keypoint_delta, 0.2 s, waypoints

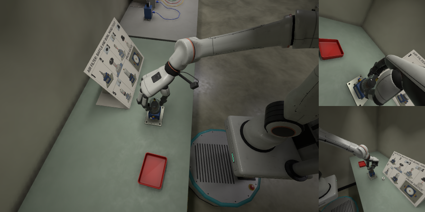R -13 610 388, 1 100 1, -95 1 -31, 39, tips 22 36 176, 34 96 178, 9 97 177, -15 60 79, -31 59 73. Base. Camera 722, 1 85 53, 100 -1 0

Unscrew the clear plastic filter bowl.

R498500503480500506520500490t502535489i498485496m500484494r500500500l501499501 B501500500
